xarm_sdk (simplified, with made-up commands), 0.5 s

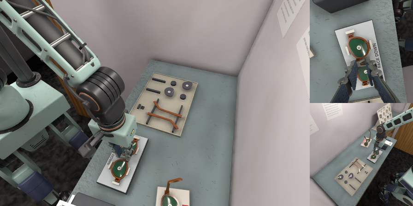R 422 128 942, 0 1 -100, -96 -28 0, 21. Camera 638 -6 1460, -37 52 -77, 82 58 -1
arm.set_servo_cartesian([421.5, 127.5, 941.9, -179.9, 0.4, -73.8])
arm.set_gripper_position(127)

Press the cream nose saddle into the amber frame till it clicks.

arm.set_servo_cartesian([422.9, 128.4, 936.7, -180.4, 0.3, -73.3])
arm.set_gripper_position(75)
